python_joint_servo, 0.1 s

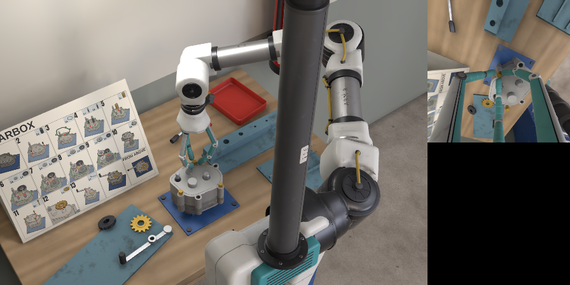R joints 111 41 -113 102 -79 76 61, 500 -128 119, 0 0 -100, -100 7 0, 16, tips 0 -14 200, 12 7 200, -12 7 199. Torso joints 320. Base. Camera -408 406 1342, 56 -37 -74, -54 -84 1
arm.servo_j([1.942, 0.721, -1.979, 1.783, -1.384, 1.333, 1.060])
arm.gripper.move(0.016)
arm.move_thumb(0.000, -0.014, 0.200)
arm.move_index(0.012, 0.007, 0.200)
arm.move_middle(-0.012, 0.007, 0.199)
torso.move(0.320)
base.move(0.000, 0.000, 0.000)

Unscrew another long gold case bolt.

arm.servo_j([1.972, 0.714, -2.017, 1.787, -1.364, 1.309, 1.789])
arm.move_index(0.012, 0.008, 0.200)
arm.move_middle(-0.013, 0.008, 0.200)
torso.move(0.319)
